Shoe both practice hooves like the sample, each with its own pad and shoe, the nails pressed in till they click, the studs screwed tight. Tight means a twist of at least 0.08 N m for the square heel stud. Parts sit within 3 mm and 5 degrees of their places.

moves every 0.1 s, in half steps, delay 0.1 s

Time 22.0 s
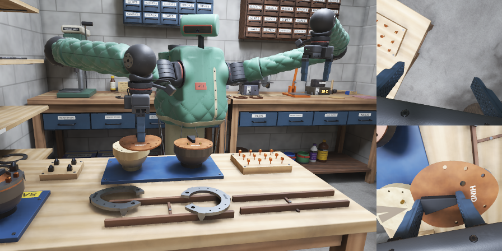C514 R466558437499600502516502401053e374496524 L624519513500600500590500543110e692482619

hold
hold
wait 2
R501494504
R504492505
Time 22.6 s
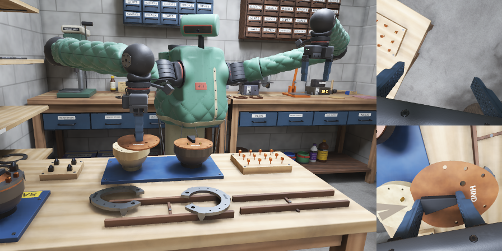C514 R465558437499600502516502401053e374496524 L624519513500600500590500543110e692482619

hold
hold
hold
R490502530
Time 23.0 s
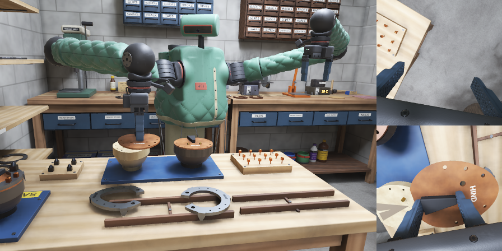C514 R466557437499600502516502401053e374496524 L624519513500600500590500543110e692482619

R479508558498500501500
R467514580
R463516594e447534548
R461518596e447536553
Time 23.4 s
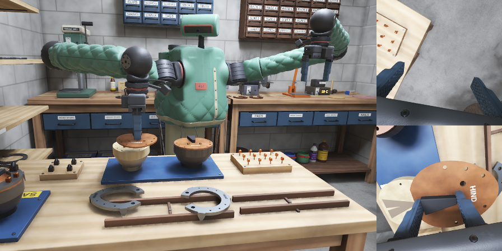C514 R461560449499600500516500401053e363503534 L624519513500600500590500543110e692482619

R467518589500498500500e457538546
R476520567e470530534
R485518544
R493510521
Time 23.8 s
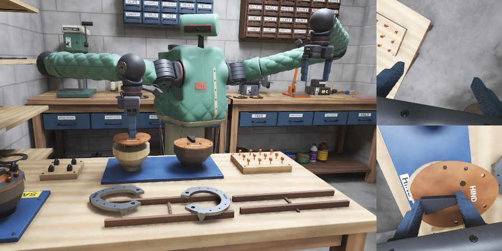C514 R454565466499600500517500401053e354511544 L624519514500600500590500543110e692482619

hold
hold
hold
hold
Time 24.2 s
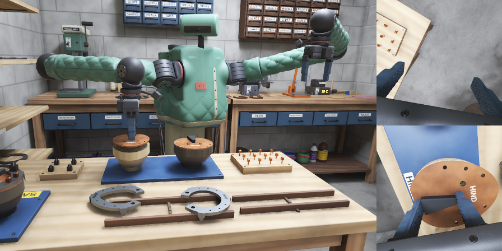C514 R454566467499600500517500401053e354511545 L624519513500600500590500543110e692482619

R499500504
R499504502
R501506502
R501504502
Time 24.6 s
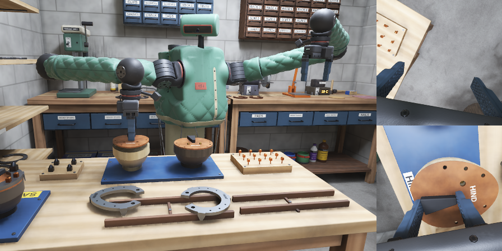C514 R453567467499600500517500401053e354512545 L624519513500600500590500543110e692482619

R501502504
R501502504
R501502504
R501502502
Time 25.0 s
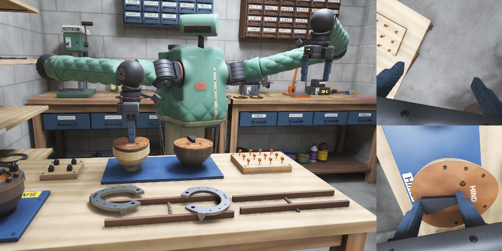C514 R454569467499600500517500401053e354512545 L624519513500600500590500543110e692482619

R501504502
R501506502
hold
hold
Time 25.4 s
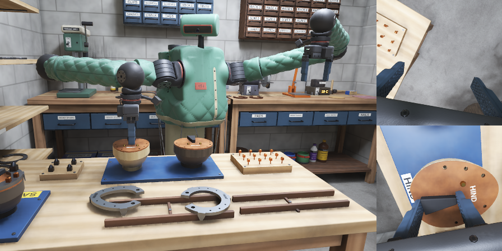C514 R454570467499600500517500401053e354512545 L624519513500600500590500543110e692482619

R501498504500500500513
hold
hold
hold
R500492500500502500500
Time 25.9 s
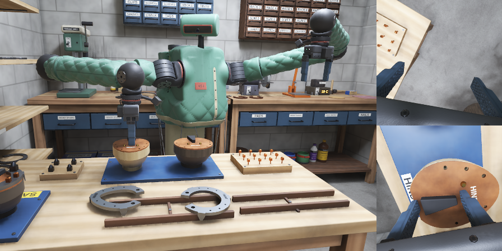C514 R454571467499600500517501401066e354512545 L624519513500600500590500543110e692482619

R497472490500510500500
R495454476500522500500
R490460445500546500500
R486480415498570501477e537468456
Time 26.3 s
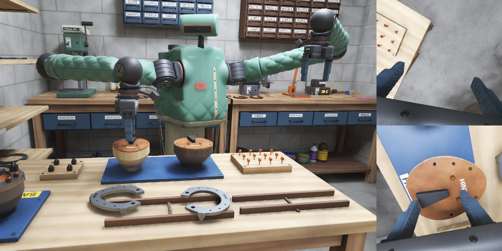C514 R452564461499600501498501400066e356510542 L624519514500600500590500543110e692482619

R482494401498582501500e546460449
R481498399498582501500
R479504398498584501500
R480514400498584501500
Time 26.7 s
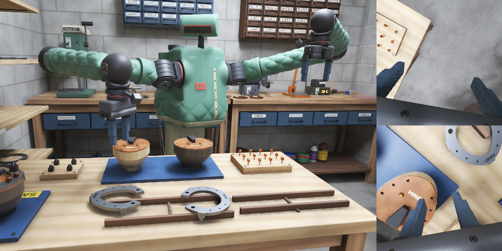C514 R448565438500600501441501420043e364503533 L624519513500600500590500543110e692482619

R480528402498584501500e559478444
R483538403498582501500e566480439
R483542405498578501500
R483540413496572501500
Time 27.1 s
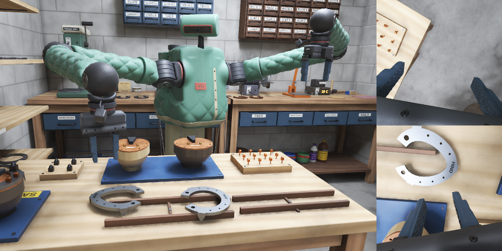C514 R444573417500600501405501469043e375500522 L624519513500600500590500543110e692482619

R489528439496552501500
R493516460498534501500e539522464
R495506483498518501500
hold
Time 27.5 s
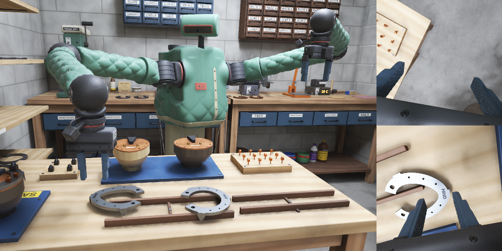C514 R441578406500600500400500497043e380503517 L624519513500600500590500543110e692482619

hold
hold
R498514513500502500500
R495532524
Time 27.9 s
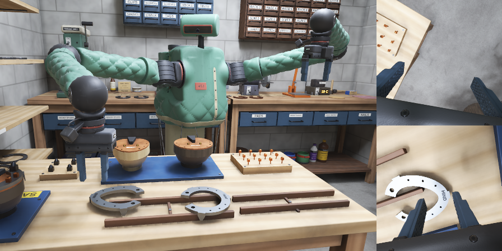C514 R441579407500600500400500498043e380503518 L624519513500600500590500543110e692482619

R493548527500502500500
R496552522
R499546513
R502534508
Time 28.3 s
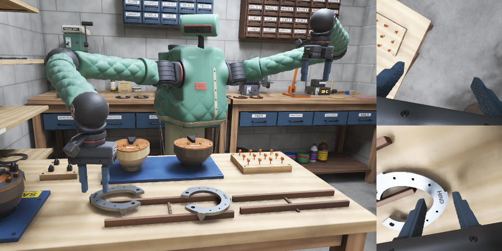C514 R440590411500600500400500499043e377507519 L624519513500600500590500543110e692482619

R501516504
hold
hold
R501494504500500500460
R501496504500500500460
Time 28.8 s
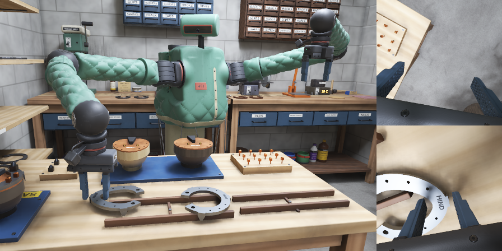C514 R440593412500600500400500499043e377508519 L624519513500600500590500543110e692482619

R501496502500500500460
R501496502500500500462
hold
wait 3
R501468504e514490490
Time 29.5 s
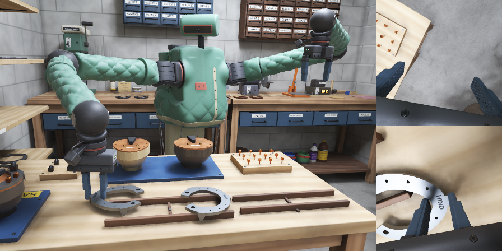C514 R440593412500600500400500499029e377508519 L624519513500600500590500543110e692482619

R504438507500494500500e509482495
R509408516500482500500e502478501
R512394526499470498500e496478507
R514388533499460498500e493478510
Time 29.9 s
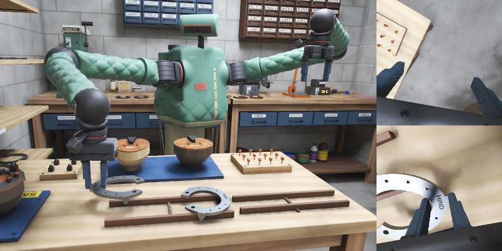C514 R441580413499600500401499490029e375504522 L624519513500600500590500543110e692482619

R515396539500450500500e497482505
R521426546500436500500e495490506
R526458553501426498500e492496509
R527482559501420498500
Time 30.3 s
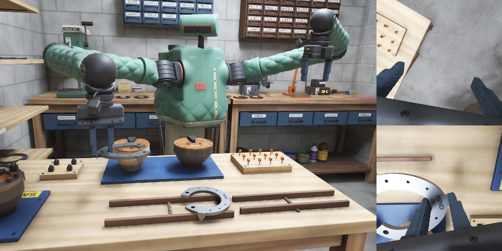C514 R445563422499600500414499450029e370501526 L624519514500600500590500543110e692482619

R528492561502418499500
R526494561500420500500
R526494561501420498500
R528496563501418498500e497502503
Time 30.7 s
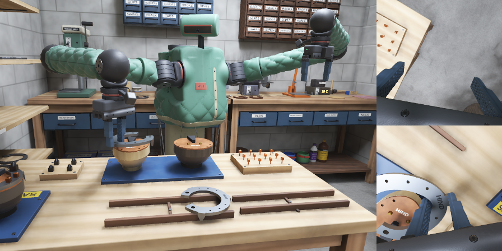C514 R450562433499600499451499413029e367504529 L624519513500600500590500543110e692482619

R527498559502424499500
R522502548502438499500
R517508537502452499500
R508504521502474499500
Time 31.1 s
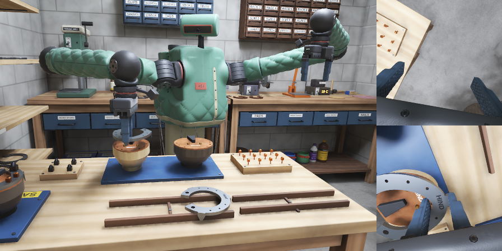C514 R456563445500600499509499400029e363506533 L624519513500600500590500543110e692482619

R503498510
hold
hold
hold
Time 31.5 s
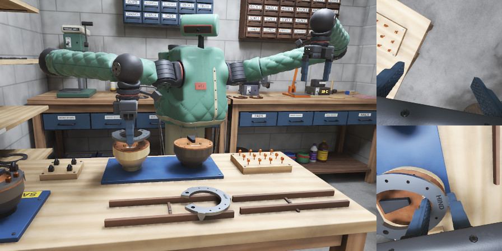C514 R457564447500600500516500401029e363506533 L624519513500600500590500543110e692482619

R501496504
R501502502502500501500
R501506502
R501506504
R501504504
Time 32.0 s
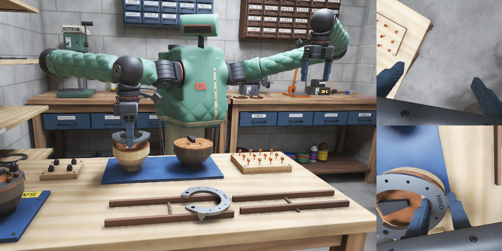C514 R457566446500600500516500401029e363506533 L624519513500600500590500543110e692482619

R499504504
R499502504
R501502504
R501500504
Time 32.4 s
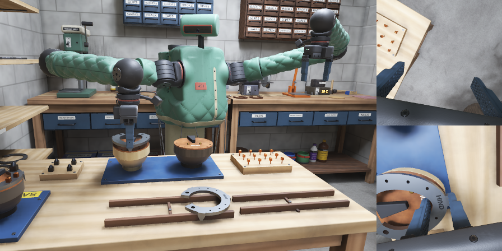C514 R457568447500600500516500401029e363507533 L624519513500600500590500543110e692482619

R501500502
R501502502
R501504504
R501504504
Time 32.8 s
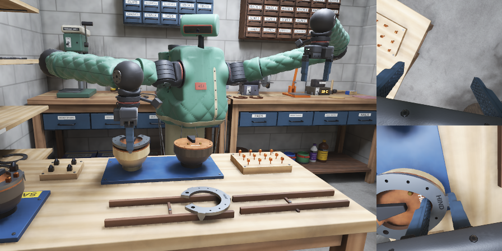C514 R457570446500600500516500401029e363507533 L624519513500600500590500543110e692482619

R501502504
hold
R501496502
hold
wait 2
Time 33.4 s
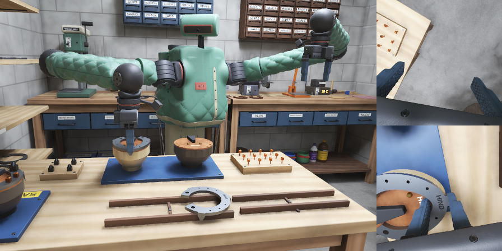C514 R457571446500600500516500401029e363508533 L624519513500600500590500543110e692482619

hold
R499494504
R499496504500500500512
hold
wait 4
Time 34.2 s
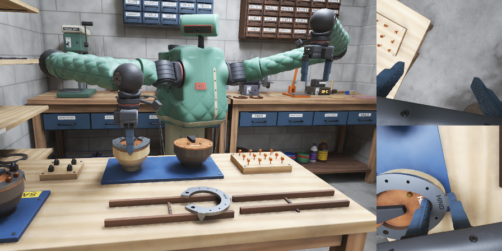C514 R456571447500600500516500401035e363508533 L624519513500600500590500543110e692482619

R503492503
R510472499500494500500e516480485
R524452491500484500500
R558458477500462500500
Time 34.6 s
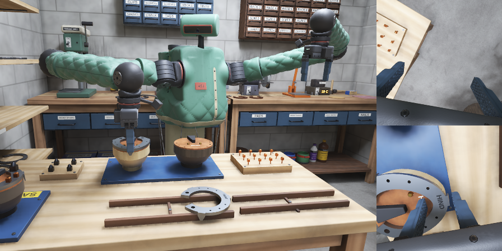C514 R457569446500600500518500402041e364507532 L624519513500600500590500543110e692482619

R588482466500444500500
R602502458500434500500
R604512456498432501500e597474424
R602516458498432501500e600482428
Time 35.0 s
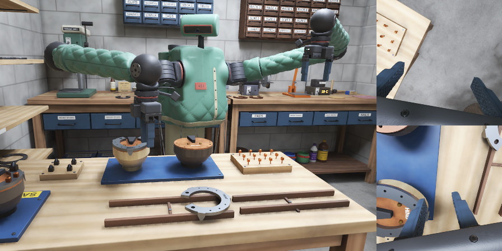C514 R476565438500600501558501418041e381499517 L624519513500600500590500543110e692482619

R601514461499432498500e603488431
R599516461499432498500e604498435
R602516458498432499500e611498437
R602520458498434501500
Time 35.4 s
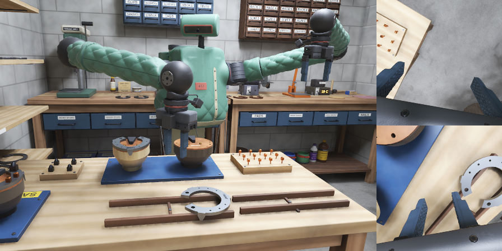C514 R498570428500600500590500457041e401496504 L624519513500600500590500543110e692482619

R600518459500434500500
R595516460500436500500
R584514466498442499500
R562508476498458499500
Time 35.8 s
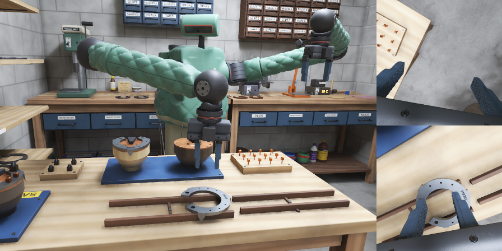C514 R519574418499600501600500503041e421499495 L624519513500600500590500543110e692482619

R541504484498472499500
R521500494500486500500
hold
hold
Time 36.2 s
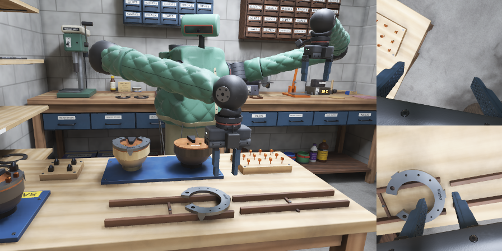C514 R527576415500600501598500522041e427500493 L624519513500600500590500543110e692482619

hold
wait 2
R498496501
hold
hold
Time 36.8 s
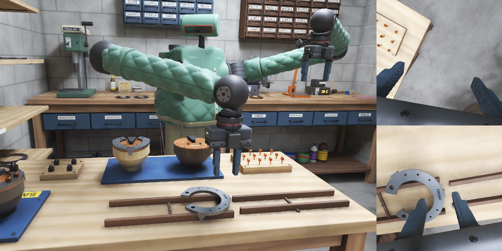C514 R526576415500600500598500521041e427500493 L624519513500600500590500543110e692482619

hold
R500514494
R500534485498502501500e534520488
R499552484
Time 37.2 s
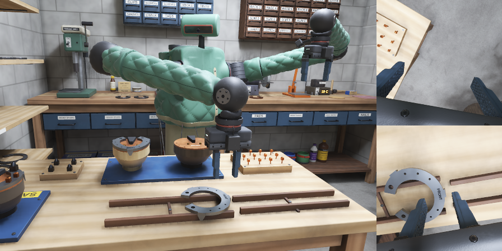C514 R526580413500600500598500521041e429501493 L624519514500600500590500543110e692482619

R501556487
R498550494500502500500
R500532500
R501516502
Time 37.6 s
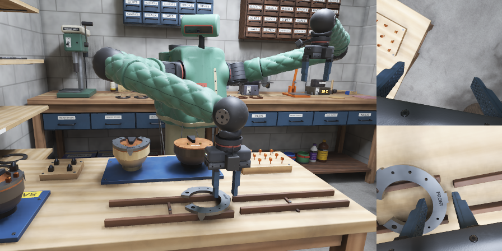C514 R526591411500600500598500520041e431506491 L624519513500600500590500543110e692482619

hold
R501496504
R501496504500500500460
R501496502500500500460
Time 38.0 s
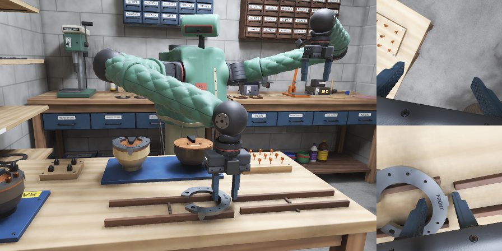C514 R526591411500600500598500520041e431507491 L624519513500600500590500543110e692482619

R501496502498500501460
R499496502498500501490
R499496502500500500490
R501496502500500500490
hold
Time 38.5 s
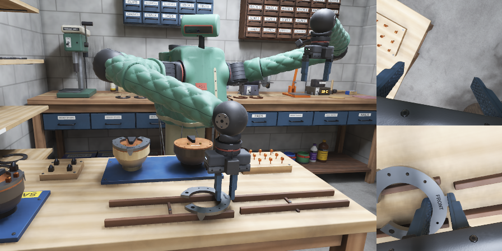C514 R526591411500600500598500520027e431507491 L624519513500600500590500543110e692482619

hold
R499472504500502500500
R496446509500506500500
R491422526498522501500e495464506
R484410544499540502500e481458512
